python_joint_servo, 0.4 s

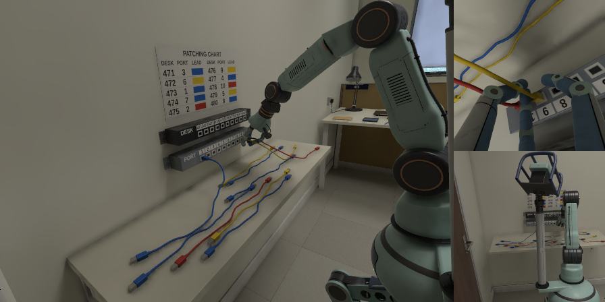R joints 11 6 108 17 22 -47, 546 -87 115, 54 -3 -84, 78 40 49, 17, tips 0 -11 148, 25 14 147, -9 -2 145. Torso joints 125. Base. Camera 42 728 413, 57 -75 -33, -80 -59 -6
arm.servo_j([0.198, 0.102, 1.888, 0.297, 0.388, -0.827])
arm.gripper.move(0.017)
arm.move_thumb(0.000, -0.011, 0.148)
arm.move_index(0.025, 0.014, 0.147)
arm.move_middle(-0.009, -0.002, 0.145)
torso.move(0.125)
base.move(0.000, 0.000, 0.000)

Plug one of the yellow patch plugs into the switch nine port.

arm.servo_j([0.195, 0.109, 1.878, 0.293, 0.387, -0.822])
arm.gripper.move(0.023)
arm.move_thumb(0.000, -0.008, 0.147)
arm.move_index(0.026, 0.015, 0.147)
arm.move_middle(-0.014, 0.014, 0.151)
